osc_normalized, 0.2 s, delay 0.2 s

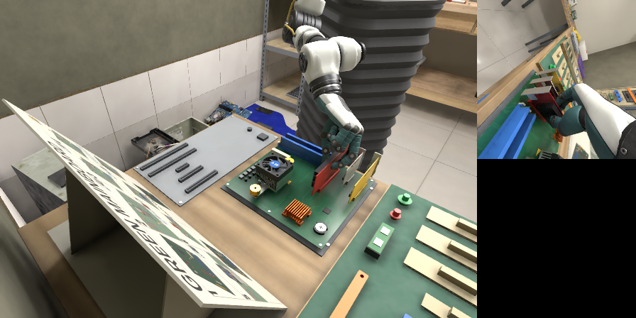R 522 -336 55, 36 -36 -86, 76 65 5, 6, tips 14 38 123, 23 59 125, 7 59 125, -10 43 56, -22 42 51. Base. Camera 966 -605 441, -77 12 -62, 14 99 1

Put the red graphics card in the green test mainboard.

[-0.002, -0.001, -0.042, 0.000, 0.000, 0.000, 1.00, 0.003, 0.007, -0.019, 0.000, 0.000, 0.000, 0.000, 0.000, 0.000, 0.000, 0.000, 0.000, 0.000, 0.000, 0.000, 0.000, 0.000, 0.000]
